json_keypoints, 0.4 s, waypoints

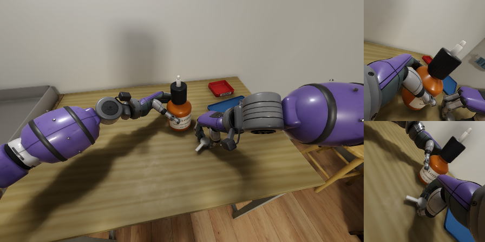R 419 -165 23, -1 1 -100, 93 38 0, 29, tips 16 22 125, 24 67 125, 6 66 126, -10 44 56. L 536 -104 68, -36 -84 -40, -92 40 0, 78, tips 16 6 125, 21 -87 125, 5 -88 126, -12 -88 122. Base. Head -15 48. Camera 183 -20 412, 64 -17 -74, -26 -97 0
{"right": {"points": [419.6, -165.7, 142.8, 396.3, -173.8, 22.9, 441.8, -155.4, 22.8], "thumb": [15.8, 22.2, 124.6], "index": [23.6, 67.1, 125.3], "middle": [6.4, 65.6, 125.8], "ring": [-10.0, 43.5, 55.9]}, "left": {"points": [579.6, -3.0, 117.0, 491.0, -84.2, 68.2, 581.2, -123.3, 68.5], "thumb": [15.5, 5.7, 124.8], "index": [21.4, -87.2, 125.4], "middle": [4.7, -88.1, 125.5], "ring": [-11.9, -87.9, 121.7]}, "base": [0.0, 0.0, 0.000], "head": [-0.261, 0.841]}

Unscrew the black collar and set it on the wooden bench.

{"right": {"points": [427.4, -161.5, 199.2, 388.8, -167.1, 79.2, 465.5, -153.2, 79.2], "thumb": [14.7, 10.2, 124.6], "index": [23.6, 82.6, 125.4], "middle": [6.4, 83.3, 125.9], "ring": [-9.9, 41.3, 62.5]}, "left": {"points": [579.1, -3.2, 114.2, 496.7, -86.7, 64.9, 574.4, -120.5, 65.2], "thumb": [11.7, -22.0, 127.8], "index": [20.1, -67.1, 123.5], "middle": [4.7, -76.1, 124.3], "ring": [-11.5, -81.9, 121.7]}, "base": [-0.4, -0.2, 0.000]}
